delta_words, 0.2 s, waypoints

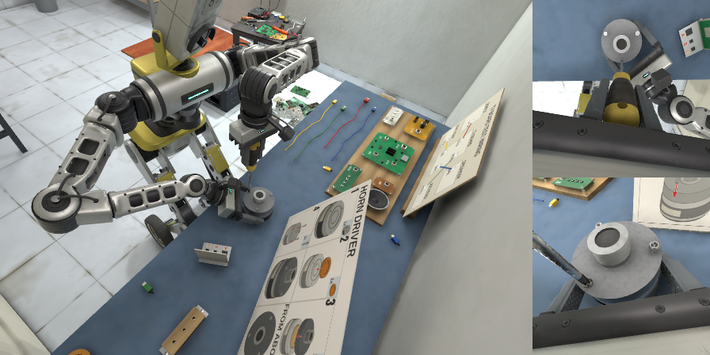R 48 733 494, 86 50 8, 9 0 -100, 92. L 19 548 517, 0 100 0, -76 0 -65, 33. Base. Camera 1538, 8 77 64, 99 -10 0

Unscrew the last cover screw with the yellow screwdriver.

R down 1 close 10 L down 2 near 1 ccw 28 close 15 B500500500
